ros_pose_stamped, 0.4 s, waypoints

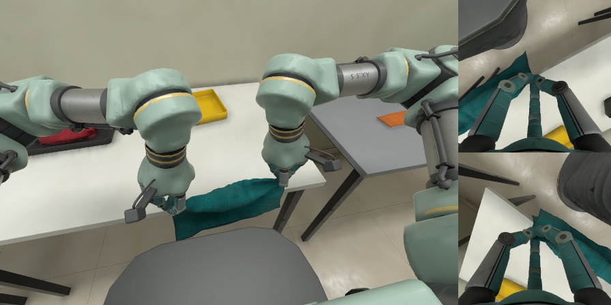R 340 -196 138, 1 -21 -98, -9 97 -21, 0, tips 0 -4 146, 7 3 146, -9 6 148. L 317 75 137, -2 21 -98, -8 98 21, 0, tips 0 3 148, 7 -4 148, -7 -4 149. Base. Head -11 46. Camera 105 -16 499, 68 -13 -72, -19 -98 0
right_pose: {position: {x: 0.3400, y: -0.1964, z: 0.1382}, orientation: {x: -0.046, y: 0.993, z: -0.105, w: 0.003}}
right_gripper: {position: 0.0000}
right_thumb: {thumb_x: 0.0000, thumb_y: -0.0041, thumb_z: 0.1463}
right_index: {index_x: 0.0068, index_y: 0.0030, index_z: 0.1461}
right_middle: {middle_x: -0.0093, middle_y: 0.0061, middle_z: 0.1479}
left_pose: {position: {x: 0.3168, y: 0.0748, z: 0.1367}, orientation: {x: 0.039, y: -0.994, z: -0.105, w: 0.006}}
left_gripper: {position: 0.0000}
left_thumb: {thumb_x: 0.0000, thumb_y: 0.0029, thumb_z: 0.1476}
left_index: {index_x: 0.0068, index_y: -0.0044, index_z: 0.1483}
left_middle: {middle_x: -0.0074, middle_y: -0.0038, middle_z: 0.1485}
base: {forward: 0.0000, left: 0.0000, turn_left: 0.000}
head: {pan: -0.190, tilt: 0.804}

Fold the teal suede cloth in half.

right_pose: {position: {x: 0.3618, y: -0.1775, z: 0.0903}, orientation: {x: -0.037, y: 0.994, z: -0.104, w: 0.002}}
right_gripper: {position: 0.0293}
right_thumb: {thumb_x: 0.0000, thumb_y: 0.0193, thumb_z: 0.1301}
right_index: {index_x: -0.0204, index_y: -0.0122, index_z: 0.1234}
right_middle: {middle_x: 0.0218, middle_y: -0.0124, middle_z: 0.1220}
left_pose: {position: {x: 0.3576, y: 0.0949, z: 0.0889}, orientation: {x: 0.028, y: -0.994, z: -0.105, w: 0.005}}
left_gripper: {position: 0.0378}
left_thumb: {thumb_x: 0.0000, thumb_y: -0.0232, thumb_z: 0.1292}
left_index: {index_x: -0.0252, index_y: 0.0146, index_z: 0.1201}
left_middle: {middle_x: 0.0252, middle_y: 0.0146, middle_z: 0.1202}
base: {forward: -0.0001, left: -0.0002, turn_left: 0.000}
